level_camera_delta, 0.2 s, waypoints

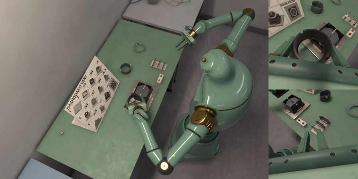R 265 1230 1031, -74 57 -37, -44 1 90, 20. L -52 1275 628, -19 57 80, 97 0 23, 93. Base. Camera 1406, -4 87 49, 100 4 0

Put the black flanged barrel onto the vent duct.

R500500500 L536504538500497500481 B500500500
